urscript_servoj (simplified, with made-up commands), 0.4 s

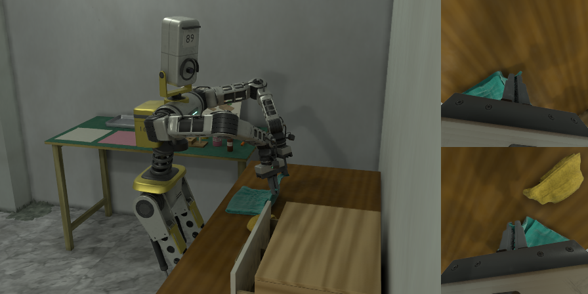R joints 102 19 -120 99 85 -61 -53, 464 -58 893, 21 0 -98, -70 -69 -15, 4. L joints 99 37 -117 105 80 -63 -65, 468 151 894, 21 -1 -98, 68 -72 15, 4. Torso joints 421. Base. Camera 771 -1833 1679, -27 91 -32, 96 28 -2
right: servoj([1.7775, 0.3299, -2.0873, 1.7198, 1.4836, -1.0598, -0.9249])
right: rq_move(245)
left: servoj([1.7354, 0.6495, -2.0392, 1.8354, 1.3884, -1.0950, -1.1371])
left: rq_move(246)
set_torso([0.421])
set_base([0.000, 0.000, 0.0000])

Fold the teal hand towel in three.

right: servoj([1.8223, 0.3153, -2.1677, 2.1406, 1.0850, -1.1332, -0.3674])
right: rq_move(249)
left: servoj([1.7263, 0.7651, -2.1203, 2.2759, 0.9422, -1.1769, -0.6868])
left: rq_move(243)
set_base([0.000, 0.000, 0.0003])
